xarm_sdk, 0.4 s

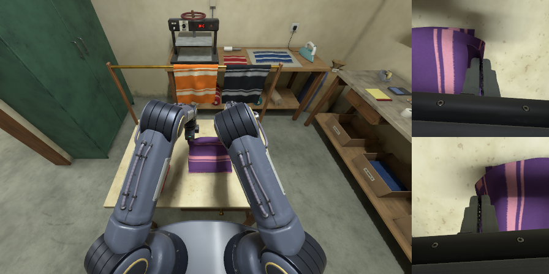R 606 -120 939, 15 0 -99, -99 1 -15, 3. L 607 82 923, 14 1 -99, 99 0 14, 2. Base. Head 0 50. Camera 51 0 1599, 64 0 -77, 0 -100 0
right.set_servo_cartesian([606.1, -119.8, 939.2, -171.7, -0.1, -90.4])
right.set_gripper_position(22)
left.set_servo_cartesian([606.5, 81.6, 922.5, 172.2, -0.4, 89.9])
left.set_gripper_position(19)
base.move(0.0, 0.0, 0.0)
head.move(0.0, 49.9)

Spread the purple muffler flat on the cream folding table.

right.set_servo_cartesian([603.6, -123.0, 926.3, -172.8, -0.1, -90.4])
right.set_gripper_position(44)
left.set_servo_cartesian([604.9, 80.9, 910.6, 173.0, -0.4, 89.9])
left.set_gripper_position(36)
base.move(-0.1, 0.0, 0.0)
head.move(0.1, 49.9)
